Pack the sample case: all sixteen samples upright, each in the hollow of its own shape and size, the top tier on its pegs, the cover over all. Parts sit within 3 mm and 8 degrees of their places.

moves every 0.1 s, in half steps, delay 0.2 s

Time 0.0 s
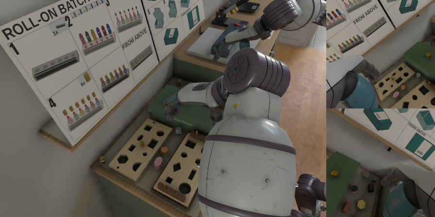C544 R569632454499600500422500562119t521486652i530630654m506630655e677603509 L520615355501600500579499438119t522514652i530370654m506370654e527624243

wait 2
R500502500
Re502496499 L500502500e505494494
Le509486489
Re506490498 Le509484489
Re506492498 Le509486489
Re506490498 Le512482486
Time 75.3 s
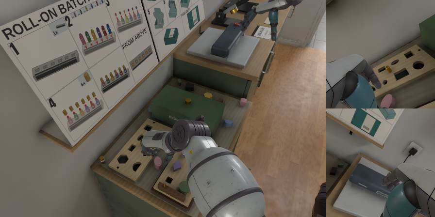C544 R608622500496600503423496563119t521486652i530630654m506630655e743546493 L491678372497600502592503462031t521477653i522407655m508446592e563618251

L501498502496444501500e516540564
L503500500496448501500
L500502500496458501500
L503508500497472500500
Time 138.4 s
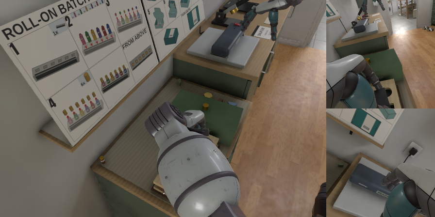C544 R608622500497600503423496563119t521486652i530630654m506630655e743546493 L529660373529595492464503407024t521473653i522414655m508444579e548601251

L499534496497508500500
hold
hold
hold
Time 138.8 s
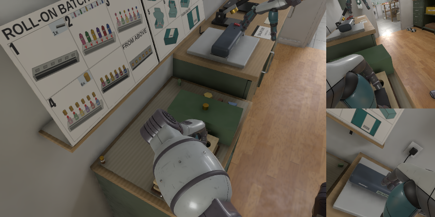C544 R607623500497600503423496563119t521486652i530630654m506630655e743546493 L529667370529595488453503412024t521473653i522414655m508444579e548604256

L503506500500498500500
L503510500
L503512500
L501510502
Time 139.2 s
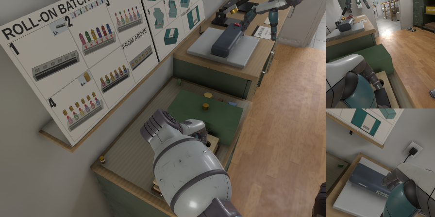C544 R608623500497600503423496563119t521486652i530630654m506630655e743546493 L529668370529595487453503412024t521473653i522414655m508444579e548604256

L500510500
L500510500
hold
hold
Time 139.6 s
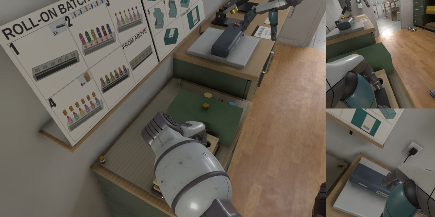C544 R608623500497600503423496563119t521486652i530630654m506630655e743546493 L529670370529595488453503412024t521473653i522414655m508444579e549605256

hold
L500504500t500495499i500504499
L500504500502498499500t500501500i500501500
Li500499500
hold
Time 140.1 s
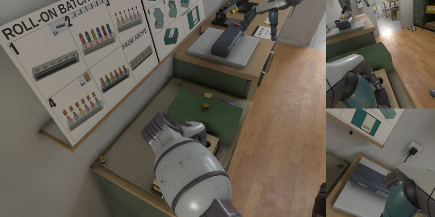C544 R608623500497600503423496563119t521486652i530630654m506630655e743546493 L529670370529595487453502412024t522474653i522413655m508444579e549605257

Lt500501500i500499500
Lt500502500
Lt500506500i500496500
hold
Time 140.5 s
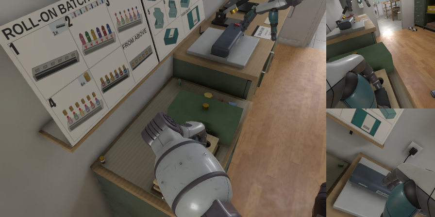C544 R608623500497600502423496563119t521486652i530630654m506630655e743546493 L529670371529595488454503411026t522474653i522412655m508444579e549605256

Lt499507501
Li499500500
L500492497t499509501i500496500m500501505
L500480500t499511500i500494500m500502509
L503468515501500502500t500506500i500495500m500502509
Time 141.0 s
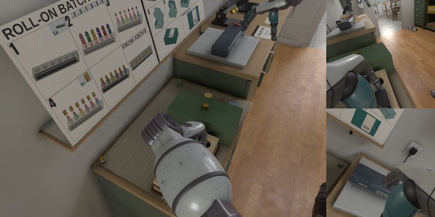C544 R608623500497600502423496563119t521486652i530630654m506630655e743546493 L529670371529595488454503411031t522478653i522408655m508444579e549605256

L508462536502500503500t500499500m500500507
L518464566503500505500t500495500m500499505
L522468590505498507500
L524476603503498508500
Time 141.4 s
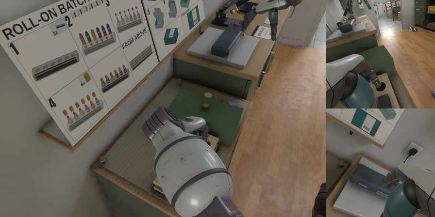C544 R607622500497600503423496563119t521486652i530630654m506630655e743546493 L530665373528595489454503411041t521486653i522403655m508447589e548604257

L525478607503498508500m500500501
L526482609506498508500
L526484609506498508500e491512577
L525484607506496508500
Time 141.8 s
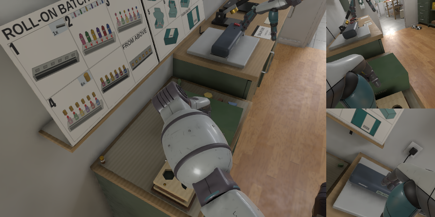C544 R608623500497600503423496563119t521486652i530630654m506630655e743546493 L535659393524597491455503411038t521482653i522403655m508446592e546608271

L523484609504496509500
L526488609505498507500
L526488609505498507500
L526492609506498508500
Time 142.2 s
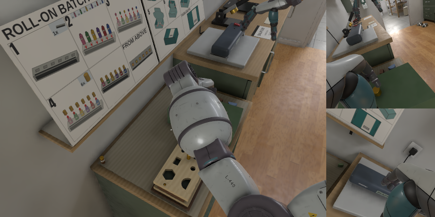C544 R607622500497600503423496563119t521486652i530630654m506630655e743546493 L540656416518598494456503410037t521482653i522403655m508446593e544610288

L526496609505498511500
L528506608505498511500
L527518606505496511500
L525538597505496511500
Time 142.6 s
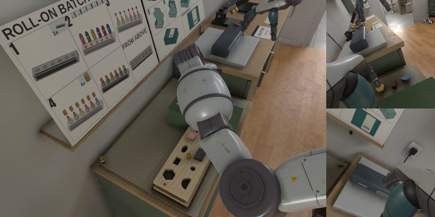C544 R607623500497600503423496563119t521486652i530630654m506630655e743546493 L545654438513599497457503410037t521482653i522403655m508446593e546612307

L521558585506496513500
L517578562506498513500e531520544
L512590541507498510500e529524526
L506582518505498507500e525524511
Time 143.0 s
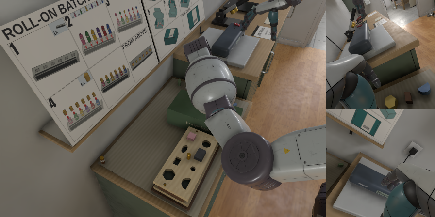C544 R608623500497600503423496563119t521486652i530630654m506630655e743546493 L550661459506600499458502409037t521482653i522403655m508446593e551614325

L503564505503498505500
L497532500
L499514498
hold
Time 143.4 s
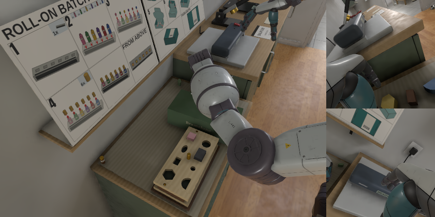C544 R607623500497600503423496563119t521486652i530630654m506630655e743546493 L552676464501600502459502409037t521482653i522403655m508446593e556618329

hold
hold
hold
L500512497t500497500i500504500
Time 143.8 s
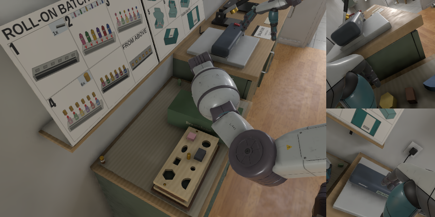C544 R608623500497600503423496563119t521486652i530630654m506630655e743546493 L551678464500600503459503409037t521482653i522403655m508446593e557619329

L500524497t500495500i500505500
L500530497499500498500i500505500
L500524500t500496500i500506500
L500518500t500496500i500506500
L499516498t500496500i500506500
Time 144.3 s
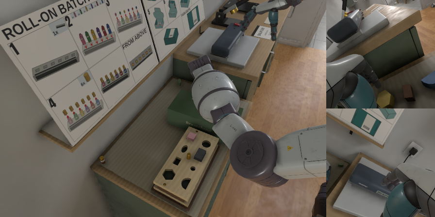C544 R608623500497600503423496563119t521486652i530630654m506630655e743546493 L552682464501600503459503409031t521478653i522407655m508446593e558620329

Lt500496500i501506500
L500502500t500496500i501506500
Lt500495500i501506500
Lt500499500i500501500
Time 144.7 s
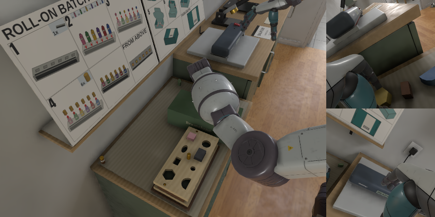C544 R608623500497600503423496563119t521486652i530630654m506630655e743546493 L551685464501600502459503409024t521474653i522414655m508446593e559620329

Lt500497499i500504499
Lt501493499i501508498m500500497
Lt501490498i501510497m500501496
L500492500
L499478498t501489498i501510498m500500496
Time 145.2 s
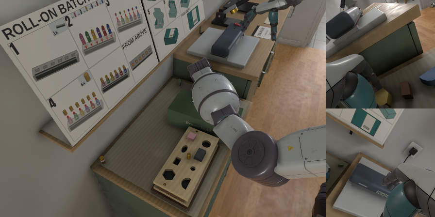C544 R608623500497600502423496563119t521486652i530630654m506630655e743546493 L552685464501600502459503409020t521472653i523418655m509446591e559620329

L498454497m500500496
L496432491500498500500m500500496
L491410477500492500500m500500496
L484402460500484500500
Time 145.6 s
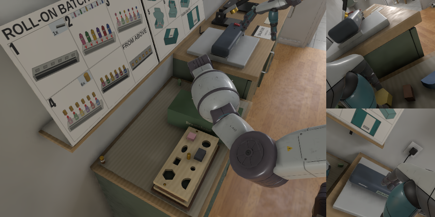C544 R607623500497600502423496563119t521486652i530630654m506630655e743546493 L551679463501600503459503409019t521471653i523418655m509446586e557619328

L472406439500476500500m500500496e462480426
L465418424499472498500e465482412
L461434410500468497500m500499497e474486401
L459450401500464497500
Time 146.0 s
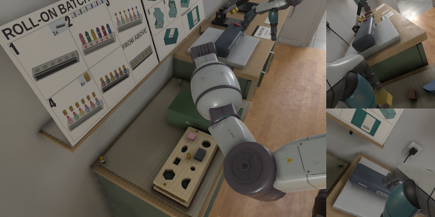C544 R608623500496600502423496563119t521486652i530630654m506630655e743546493 L547660454500600503472503404019t521471653i523418655m509446582e551616318

L455464395499460498500
L453476393497458500500
L452488392498458501500
L452498392500458500500
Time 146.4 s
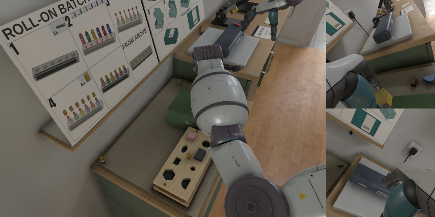C544 R608623500497600502423496563119t521486652i530630654m506630655e743546493 L538650434500600503498503400020t521471653i523418655m509445579e547614296

L454508390500458500500
L454514390500458500500
L454516390498458501500
L454518390497458500500e522482406
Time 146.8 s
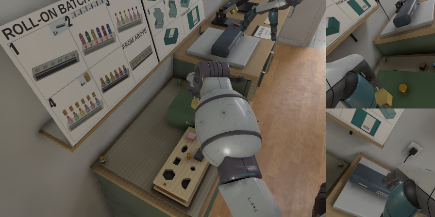C544 R607623500496600502423496563119t521486652i530630654m506630655e743546493 L529650412499600504528504404020t521471653i523418655m509445579e549613274

L454518390497458500500
L452518392498458501500
L453514393498460501500
L452510392498460501500
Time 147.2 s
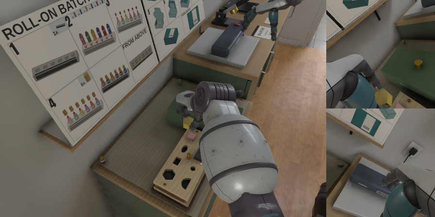C544 R608623500496600502423496563119t521486652i530630654m506630655e743546493 L519654390499600503555503417020t521471653i523418655m509445579e554610254

L452510392498460501500
L453516393497460500500e523466432
L458530403497464500500e521470443
L464544415498470501500
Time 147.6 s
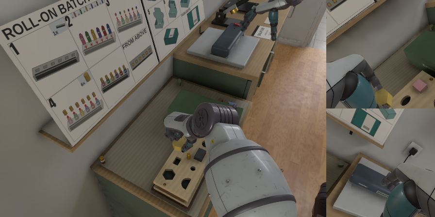C544 R608623500496600502423496563119t521486652i530630654m506630655e743546493 L509656367498600503577504436020t521471653i523418655m509445579e560605238

L477558443498480501500
L486554470498488501500
L496536491
hold
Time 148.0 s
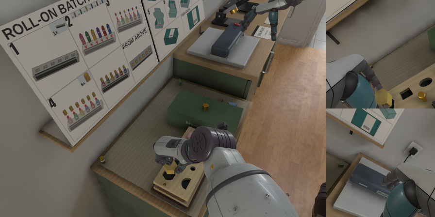C544 R608623500497600503423496563119t521486652i530630654m506630655e743546493 L502665352497600502587503451020t521471653i523418655m509445579e564601228

hold
hold
hold
hold
L497506500
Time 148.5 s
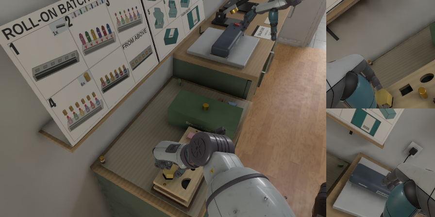C544 R608623500497600503423496563119t521486652i530630654m506630655e743546493 L502668352497600501588503452020t521471653i523418655m509445579e566603228

L497510500501498502500
L497512500
L500510500500498500500
L500508500
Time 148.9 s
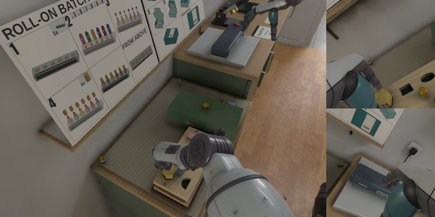C544 R607623500497600502423496563119t521486652i530630654m506630655e743546493 L501669352496600502588504453020t521471653i523418655m509445579e566604228

L500508500
hold
hold
hold
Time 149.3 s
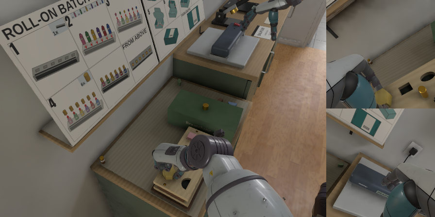C544 R608623500497600503423496563119t521486652i530630654m506630655e743546493 L501671352497600501588503453019t521471653i523418655m509445579e567605229

hold
hold
hold
L500500497
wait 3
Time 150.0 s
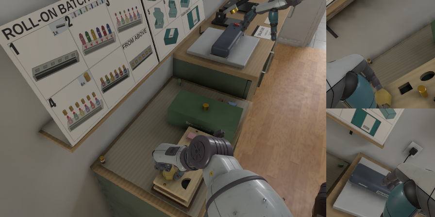C544 R608623500497600503423496563119t521486652i530630654m506630655e743546493 L501671352497600501588504453019t521471653i523418655m509445579e567605229

Lt501495499i501505499
L500502500t501500500i500501500
Lt500501500i500499500
hold
Lt500501500i500499500
Lt500502500
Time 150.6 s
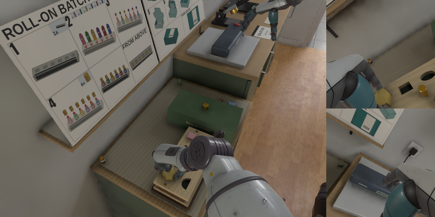C544 R608623500497600503423496563119t521486652i530630654m506630655e743546493 L501671351497600501588504453021t521472653i523416655m509445579e567605229

Lt500506500i499495499m500500501
Lt500507500i499493499m500501506
Lt500507500i499494499m500500507
L500500500i500498500m500500508
